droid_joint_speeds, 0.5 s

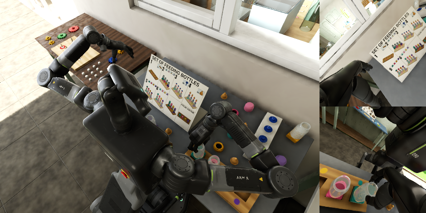R joints 72 53 -68 130 120 -99 -83, 225 -180 153, 1 -1 -100, -96 28 -1, 33, tips 15 20 124, 24 68 126, 6 69 125, -10 42 56, -22 42 51. L joints 99 103 -69 118 104 -77 -2, 329 434 293, 0 -1 -100, -94 34 0, 96, tips 15 12 123, 21 -106 124, 4 -106 125, -13 -107 122, -28 -104 102. Torso joints 275. Base. Camera -105 -338 974, 38 45 -81, 67 -74 -10

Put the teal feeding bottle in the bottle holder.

[-0.05, 0.01, -0.03, 0.00, -0.07, 0.02, -0.04, 0.81, 0.000, 0.000, 0.000, 0.000, 0.000, 0.000, 0.000, 0.000, 0.000, 0.000, 0.000, 0.000, 0.000, 0.000, 0.000, 0.00, 0.00, 0.00, 0.00, 0.00, 0.00, 0.00, 0.00, 0.000, 0.000, 0.000, 0.000, 0.000, 0.000, 0.000, 0.000, 0.000, 0.000, 0.000, 0.000, 0.000, 0.000, 0.000, 0.000, 0.000, 0.000, 0.000]
